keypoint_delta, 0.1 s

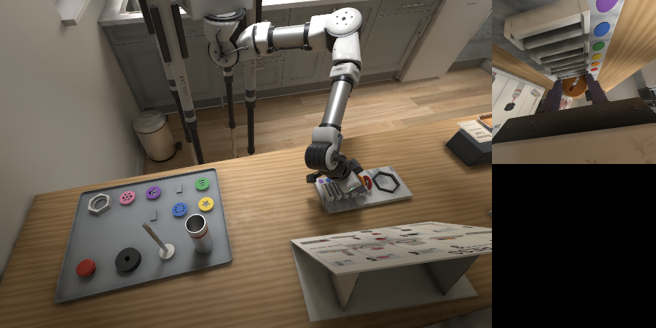R 334 597 399, 69 71 14, -19 0 98, 45. Base. Camera 1533, -1 78 62, 100 1 0

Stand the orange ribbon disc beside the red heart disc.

R500500500503500485497500515
